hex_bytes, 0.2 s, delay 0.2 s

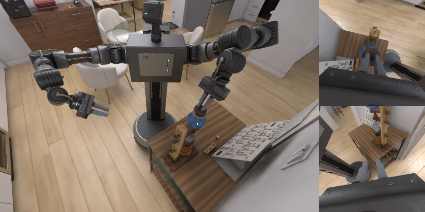R -254 574 435, 80 60 7, 9 0 -100, 24. L 198 482 404, -31 92 -22, -58 0 81, 14. Base. Camera 953, 2 77 64, 100 -2 0

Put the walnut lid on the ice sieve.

800800800800800800C8A7EA7FE836800800800E8D800800800
